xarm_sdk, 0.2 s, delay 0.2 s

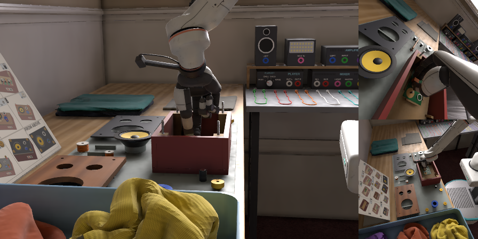R 554 -50 51, -3 0 -100, 14 -99 -1, 17, tips 21 47 176, 33 85 178, 8 86 177, -15 60 81, -32 59 73. Base. Camera 257 999 347, 29 -93 -23, -96 -29 -2
arm.set_servo_cartesian([554.1, -50.4, 51.2, -179.6, 1.6, 8.2])
arm.set_gripper_position(107)
arm.move_thumb(21.1, 47.3, 175.9)
arm.move_index(33.0, 85.4, 177.7)
arm.move_middle(8.4, 85.9, 177.5)
arm.move_ring(-14.6, 60.1, 80.8)
arm.move_little(-31.6, 59.0, 73.2)
base.move(0.0, 0.0, 0.0)

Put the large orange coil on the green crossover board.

arm.set_servo_cartesian([573.2, -44.7, 117.5, -179.7, 1.5, 8.7])
arm.set_gripper_position(126)
arm.move_thumb(21.2, 46.3, 176.0)
arm.move_index(34.0, 87.1, 177.6)
arm.move_middle(8.4, 87.1, 177.5)
arm.move_ring(-14.1, 57.5, 92.5)
arm.move_little(-30.6, 56.7, 81.9)
base.move(-0.1, -0.3, 0.0)
